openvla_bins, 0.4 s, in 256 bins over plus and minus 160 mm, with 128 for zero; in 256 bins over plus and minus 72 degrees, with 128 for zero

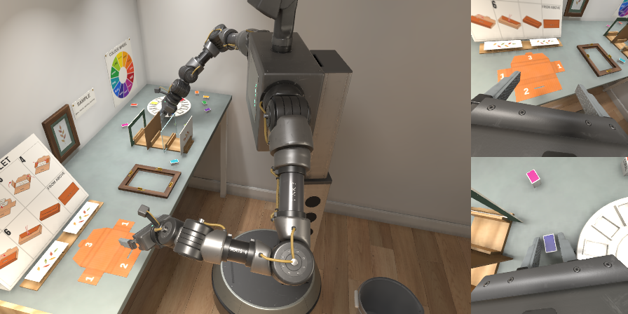R -394 -188 1776, -62 69 39, -18 -60 78, 34. L -288 219 1053, -67 10 74, 64 -43 64, 110. Base. Camera 961, 3 -80 -61

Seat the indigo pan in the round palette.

128 128 128 128 128 128 41 128 128 128 128 128 128 255 128 128 128
